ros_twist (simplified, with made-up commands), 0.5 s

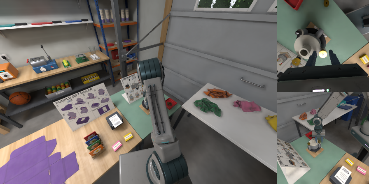R 564 -58 153, 0 0 -100, -96 27 0, 42. Base. Camera 5 135 822, 72 -13 -68, -18 -98 0

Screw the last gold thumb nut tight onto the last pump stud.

twist: {linear: {x: -0.029, y: -0.059, z: 0.067}, angular: {x: -0.01, y: -0.02, z: 0.85}}
gripper: {position: 0.042}
cmd_vel: {linear: {x: 0.000, y: 0.000}, angular: {z: 0.000}}
